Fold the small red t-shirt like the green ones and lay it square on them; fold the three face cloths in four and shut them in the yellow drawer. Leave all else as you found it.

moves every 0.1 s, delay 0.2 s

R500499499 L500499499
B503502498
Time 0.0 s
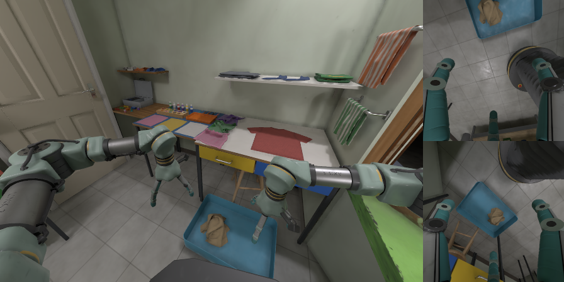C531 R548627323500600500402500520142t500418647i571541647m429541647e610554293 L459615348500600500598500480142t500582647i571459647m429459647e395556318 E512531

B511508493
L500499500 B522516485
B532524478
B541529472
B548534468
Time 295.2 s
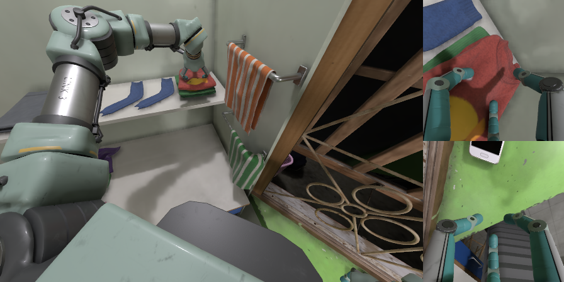C548 R604662237500600500434500425044t500470646i526515646m474515647e640561194 L478570428490574566489433573080t500548647i542477646m458476646e434519339 E522548

L498502500m501499501
Li500497501m501498501
hold
Li500496501
Lm500497500
L498501500i500495500
L498497500
L498491500
L498483499i500495500m500497501
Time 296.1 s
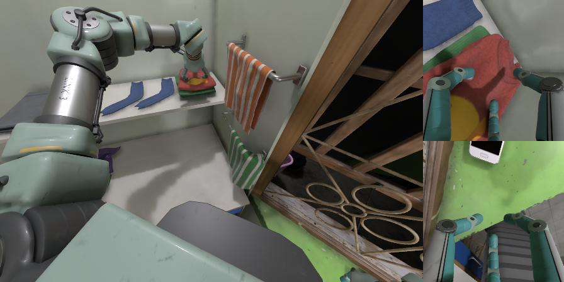C548 R604662238500600500434500425044t500470646i526515646m474515647e640561195 L478571428490574566489433573079t500548647i541478647m458477647e434519339 E522548

L498476498
L498474493i501499500m501500500
L496475489i501502500m500502500e499484493
L495477485i501503500m500502499
L494478483
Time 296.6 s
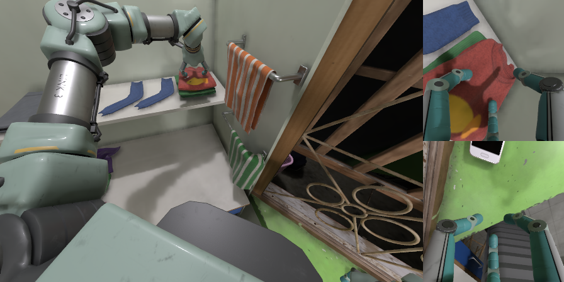C548 R604662237500600500434500425044t500470646i526515646m474515647e640561194 L478564427490574566489433573082t500548647i541473647m458474647e434516337 E522548

L494481484
L495484486i499501500
L496488489
L497491492
hold
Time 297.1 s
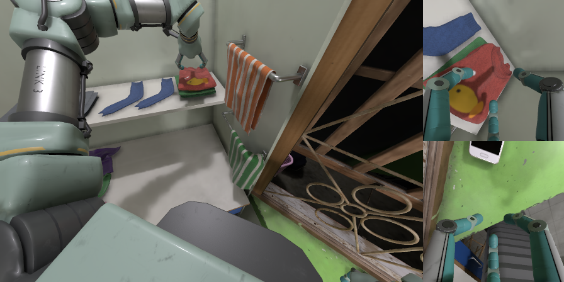C548 R604662238500600500434500425044t500470646i526515646m474515647e640561195 L476555421490574566489433573081t500548647i542475647m458476646e430509334 E522548

L498497498
hold
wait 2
L498498488498502500500t500497500i497502500m503502500
L498497476495503500500t500494499i493505499m507504499
L497495461492505501500t500497500i498502500m502501500
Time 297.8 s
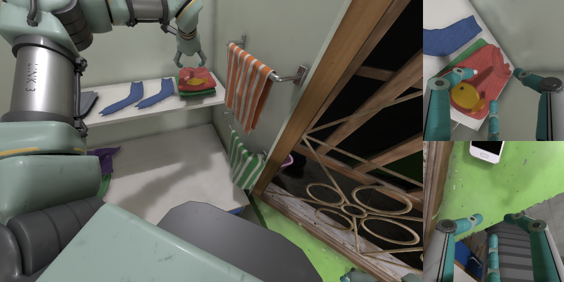C548 R604662238500600500434500425044t500470646i526515646m474515647e640561194 L476553419490574566489433573080t500548647i542476647m458476646e429507332 E522548

L497494452490507501500t500492499i491505498m509505499
L498494446488508501500t500501500i502499500m498499500
L498496445488509501500
L498499447487509502500m496498501
L499502450487509502500
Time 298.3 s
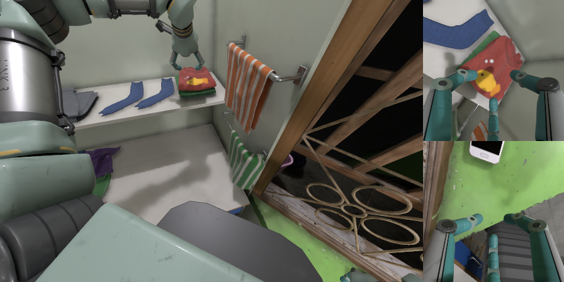C548 R604662238500600500434500425044t500470646i526515646m474515647e640561194 L475552402494581558496442581065t500541646i535480646m465480646e421503327 E522548

L500507453486509502500
L500511454485509502500
L500516456484510502500
L501519458484510502500
L501521460484510501500
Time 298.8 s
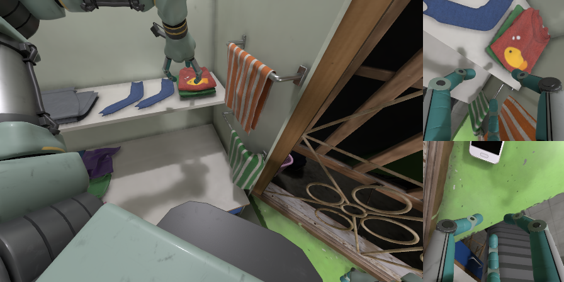C548 R604662238500600500434500425044t500470646i526515646m474515647e640561195 L476554379499592540510460591073t500545646i539478646m461478647e414501322 E522548

L502523461485510501500
L502527464486510501500e500508506
L503532468487509502500
L503537473489508502500
L504542477491506501500
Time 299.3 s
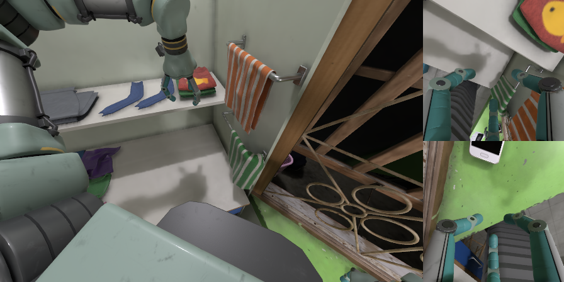C548 R604662238500600500434500425044t500470646i526515646m474515647e640561195 L477565360501598517526483595073t500545646i539478646m461478647e411504323 E522548

L503541482492505500500
L503538486494504500500
L502528490496503500500
L501520492497502500500
L500510495
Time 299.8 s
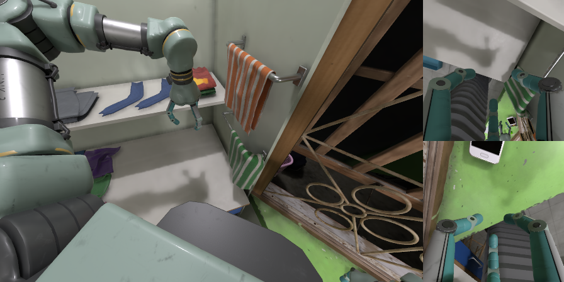C548 R604662238500600500434500425044t500470646i526515646m474515647e640561195 L479583350500600503536497593073t500545646i539478646m461478647e412512328 E522548

hold
hold
hold
hold
B497504506
B493510517
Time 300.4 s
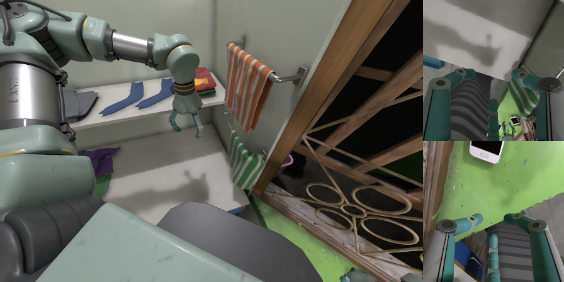C548 R604662238500600500434500425044t500470646i526515646m474515647e640561195 L480589348500600500538500593073t500545646i539478646m461478647e413515330 E522548

B487517531
B482524543
L492499498 B476530553
B472535562
B469539569
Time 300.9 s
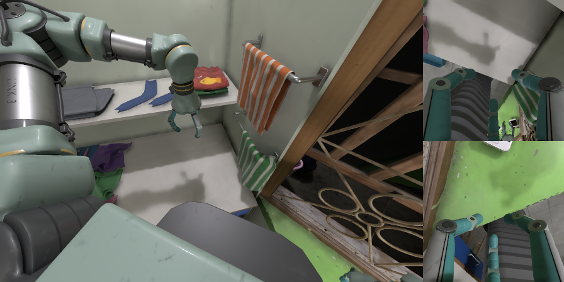C548 R602662237500600500434500425044t500470646i526515646m474515647e638561194 L478589348500600500538500593073t500545646i539478646m461478647e409515329 E522548

B466542575
B464544579
B463544580
B464543579
B466541576
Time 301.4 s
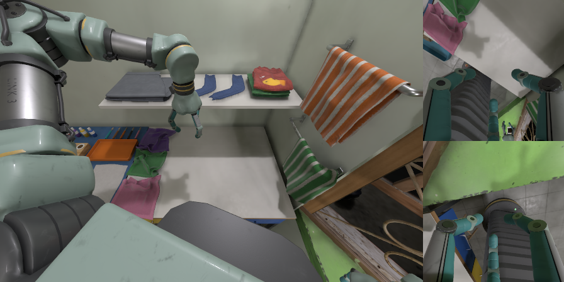C548 R604662237500600500434500425044t500470646i526515646m474515647e640561194 L480589348500600500538500593073t500545646i539478646m461478647e412515329 E522548

B468539571
B471536564
B476531555
B481525545
B486518533
